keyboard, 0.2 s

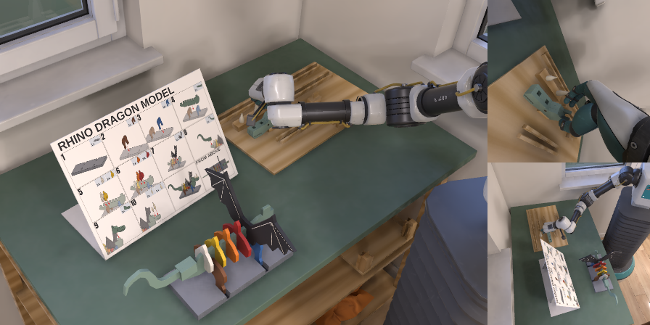R 111 1066 1322, 39 85 36, -68 0 73, 33, tips 15 23 125, 24 71 126, 6 71 125, -10 40 66, -21 39 60. Base. Camera 1152, 2 70 72, 100 -3 0

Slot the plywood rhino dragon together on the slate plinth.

> f16
